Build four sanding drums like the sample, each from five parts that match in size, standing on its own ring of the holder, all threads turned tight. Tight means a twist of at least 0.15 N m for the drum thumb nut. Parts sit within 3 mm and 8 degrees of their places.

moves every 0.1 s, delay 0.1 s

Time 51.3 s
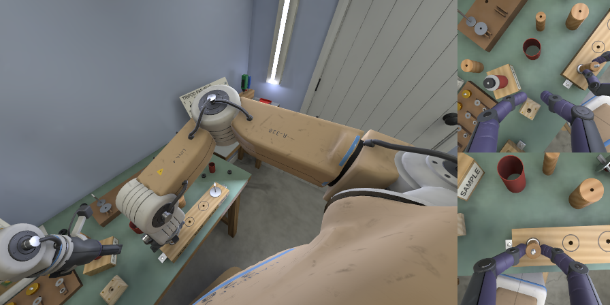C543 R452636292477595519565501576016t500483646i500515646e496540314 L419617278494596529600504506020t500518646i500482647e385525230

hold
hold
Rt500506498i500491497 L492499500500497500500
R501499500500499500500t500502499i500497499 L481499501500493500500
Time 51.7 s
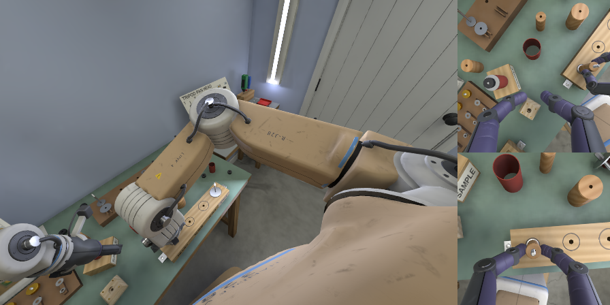C543 R452637292477595520567500574016t500483646i500515646e495541313 L419617278494596529600504506020t500518646i500482647e385525230

Rt500499500i500501500 L469499502500490500500
R501497500500500500500t500497500i500503500 L459499502500487500500
R502490499t500495500i500505500 L451499502500484499500
R501481500500500501500t500483500i500519500 L448499502500483499500
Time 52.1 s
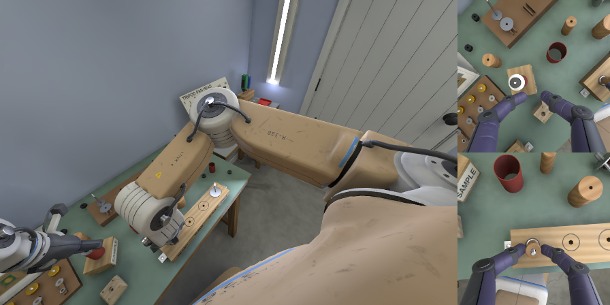C543 R452637292477595520566500575020t500481646i500517647e495541313 L406617279491596527598504521020t500518646i500482647e381527224

R497473502501497502500t500481500i500521500 L446499503500483499500
R491470505502493503500t500486500i500517500 L447498504500483500500
R478480511504483506500 L446498503500482500500
R466496516506475510500 L448499503501483500500
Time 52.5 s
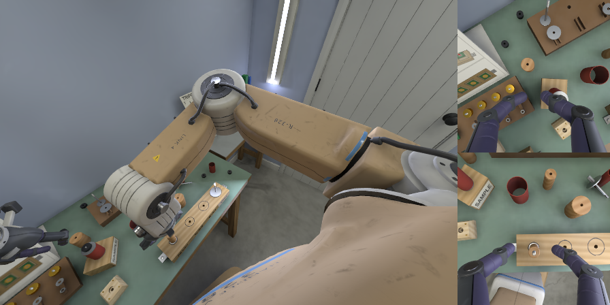C543 R448625294472594520560501580058t500462646i500537647e497534315 L379618281486596523588501548020t500518646i500482647e377529217

R466508518506475511500i500501500 L452499503501485500500
R473513515504480509500 L459498503501487500500
R484514509502487506500 L471498502501490501500
R494513503501494504500 L482498501501493501500
